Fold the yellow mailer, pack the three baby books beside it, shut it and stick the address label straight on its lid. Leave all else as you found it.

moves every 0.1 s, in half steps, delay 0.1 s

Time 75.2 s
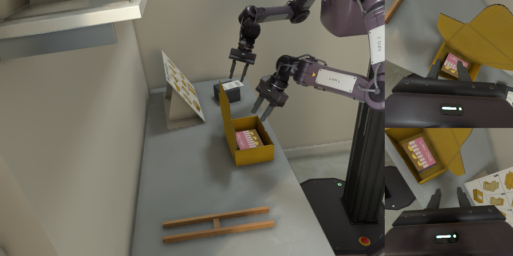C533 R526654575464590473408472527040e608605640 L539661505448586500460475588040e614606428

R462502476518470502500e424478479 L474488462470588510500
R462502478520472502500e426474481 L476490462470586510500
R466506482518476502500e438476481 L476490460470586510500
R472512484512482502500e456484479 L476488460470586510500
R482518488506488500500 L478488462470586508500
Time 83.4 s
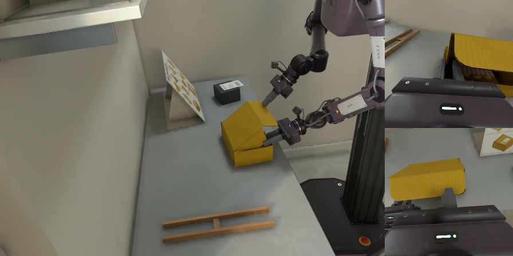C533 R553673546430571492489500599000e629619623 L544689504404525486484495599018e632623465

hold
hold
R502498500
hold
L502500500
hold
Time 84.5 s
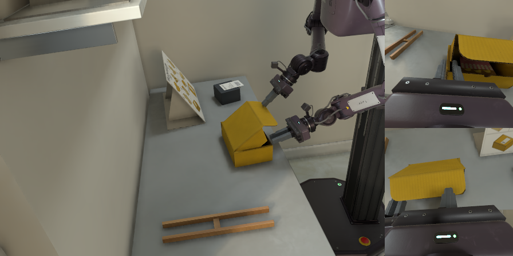C533 R553673546430571492489500599000e629619623 L554685501405528485485499599009e641620461

L502434468506500458500
L480424484507500448500
L458430506509500444540
L436454527509500446540e452530521
L422482541507500450540
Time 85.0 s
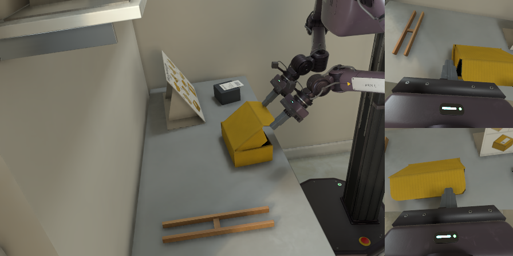C533 R553673546430571492489500599000e629619623 L549667497428568489485500599000e644611443

L417506547508500456540
L423520547508500464540
L436528541506500470540
L452532537504500476540
L462534532504500480540
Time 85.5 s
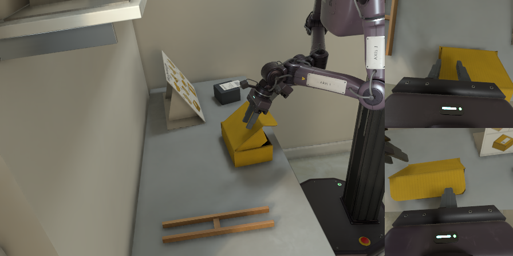C533 R553673546430571492489500599000e629619623 L528671509456590493485500599045e624624463

L466534530504500482540
L466534530504500484533
L466536530502500484500
L466536530502500484500
R496486498500498500500 L478530524502500488500
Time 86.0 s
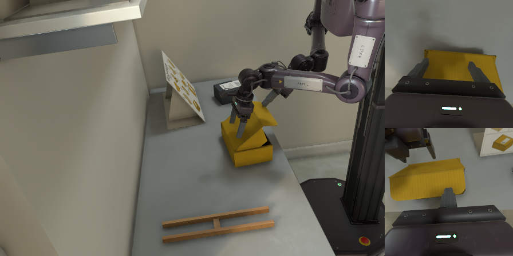C533 R553673546430571492489500599000e629619623 L518682517473596495485501599100e612625480

R486464492502494500500 L500524514
R486460474500494502500 L512516504
R499476444500496504500
R507496442500498504500
R508512472500500504500e494508480 L506500496
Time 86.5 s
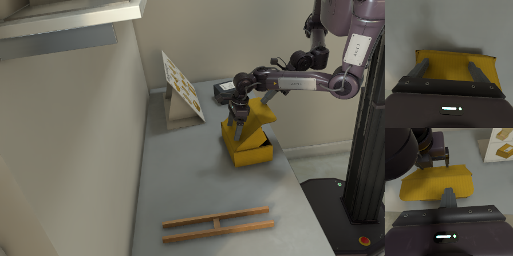C533 R551666538429570489485500599000e627621618 L517686520476597496485500599100e609625486

R504526496498500506500 L506500498
R498536504498500506500 L506500502
R494536502498500508500 L506500502
R490534498498500516500 L504502500
R484530496496500522500 L504504498
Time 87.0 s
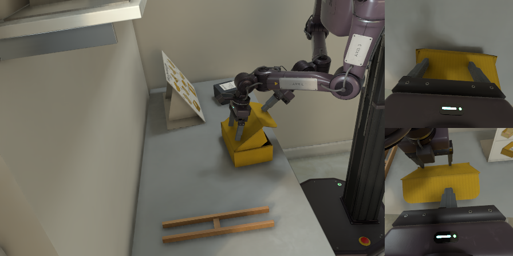C533 R550674537424565489485500599000e627622616 L518687520476597496485500599100e610625486

R478526496496500526500
R474522496496500528500 L506504500
R476518496496500528500
R478514496496500526500 L506506500
R482510498496500524500
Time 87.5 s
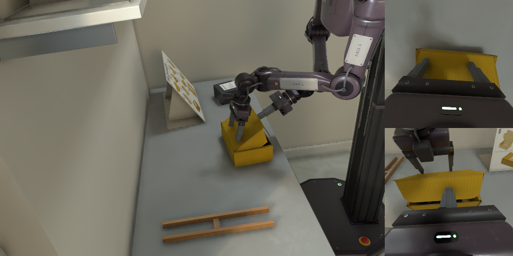C533 R545681536411544486485500599000e627623612 L518687520476597496485500599100e610625486

R486506498498500518500
hold
L506504500
hold
hold
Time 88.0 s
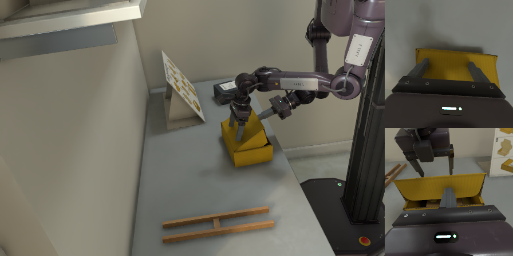C533 R544682536407534486485499599000e626624608 L519687520476597496485500599100e610625486

R496508500498500508500 L510512498
R498516500496500514500 L514518496
R502522498498500510500 L516520498
R502522498e494504478 L516522498
R502524500e492502480 L516522498
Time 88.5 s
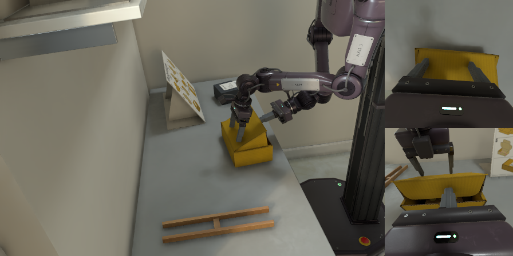C533 R545687536405528485484500599000e627625604 L519688520475597496485500599100e612625486

R500522500e496502482 L514522498
R498512498e498504488
hold
hold
hold
R508496502500502502500 L508516498
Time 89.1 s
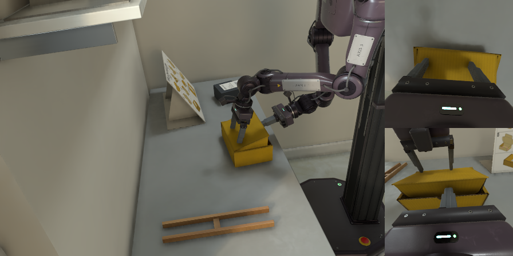C533 R546691536405528485484500599000e627625601 L520690520475597496485500599100e612625487

R524494504500502498500 L508518498
R540482508502502486500 L506522498
R550470515504502474500 L506524498
R548464525504500480500 L504518498
R536464534 L504514498
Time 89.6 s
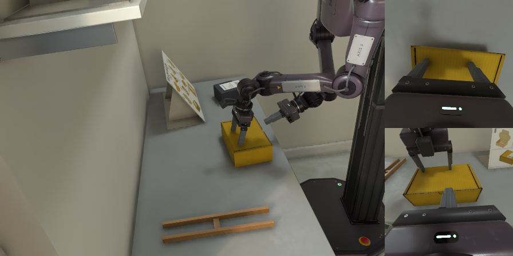C533 R554688538408538487485500599000e631624609 L520693520476597496485500599099e613625488

R528468538 L502516496
R526466538 L502518496
R530462544e511478552 L502520496
R532460544e509474552 L502524496
R518474528
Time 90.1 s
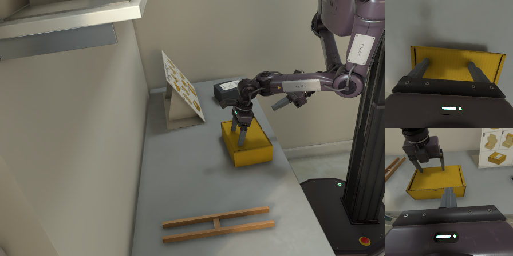C533 R564678548410541486485500599000e635618623 L520693520476597496485500599099e612625488

R504492508
hold
hold
hold
hold
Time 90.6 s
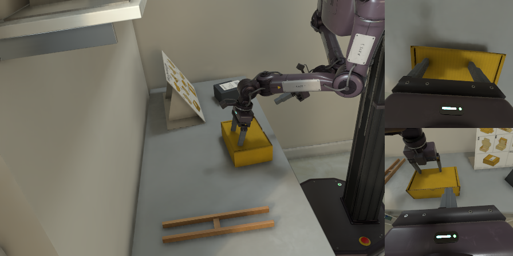C533 R566674552410540487485500599000e636616627 L520693520476597496485500599099e612625488

R496500500
R494502500
hold
R496500498
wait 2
R494456504498502496533 L502496498
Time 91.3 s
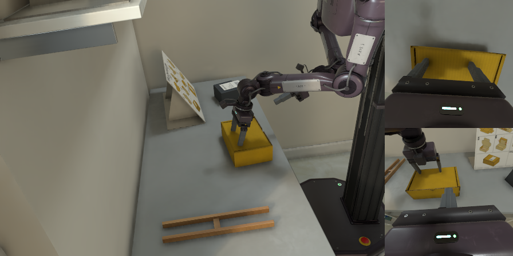C533 R566675552410540487485500599000e636616627 L520693520476597496485500599099e612625489

R486422514494504488500e516476536 L502470496500502500460
R464448540484514470500e507466548 L504448490500504504460
R449488561475522454500 L514444484498508508460
R453506557477520454500 L518460478496510512500
R463508546482516462500 L518478474496512512460
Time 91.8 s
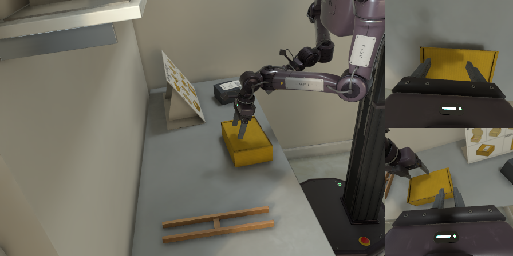C533 R556665562422561490499516599029e636609637 L522683518472596496489501599081e614625482

R466508540482514468500 L516486474496512512460
R468508538484514470500 L518488476496510514460
R470506538484514472500 L518490478496510514460
R474506534482512474500 L516490478496510512460
R476508532482512476500 L516490476496510510465
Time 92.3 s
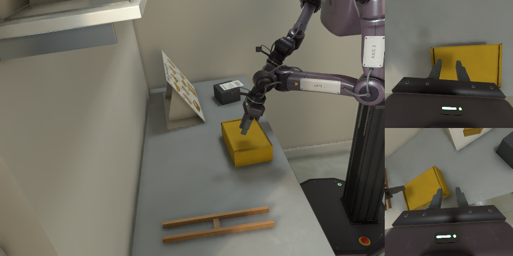C533 R547667573441579488519529594033e630598649 L526680512460592496500504600028e624625473

R478508534480514476500e486494506 L516490476496510510500
R480506536464522486500e498476520 L522486468496514516500
R484502536446532501500 L530480460494520522500
R498498526440534519500 L536476456492522524500
R506490518440534535500 L537476454492522526500
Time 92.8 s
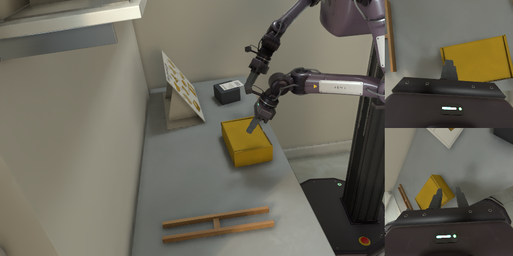C533 R541668584444577471541556572033e632591654 L532676503446584499513510599000e637622463

R510486518444534541500 L535478454494522526500
R510486520446536543500 L533478454494522524500
R510488522446536543500 L531478454492522524500
R512488522448534541500 L532480458492520524500
R510492514466522526500 L522486474496514516500
